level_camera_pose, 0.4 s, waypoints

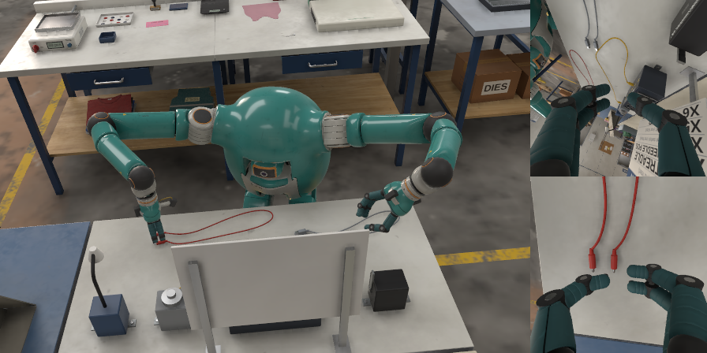R -403 1155 1120, 1 100 -1, 36 -1 -93, 21, tips 0 -20 129, 12 18 131, -12 18 131. L 221 960 959, -63 76 13, 21 32 -92, 24, tips 0 21 145, 12 -20 146, -12 -20 146. Base. Camera 1207, -3 64 77, 100 5 0
R399789530501600499536499407021t500500500i500500500m500500500 L555740490437576513521532408024t500500500i500500500m500500500 B500500500

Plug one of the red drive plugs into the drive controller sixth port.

R401800531498600507534508406022m500499500 L555740490437577513521532408025
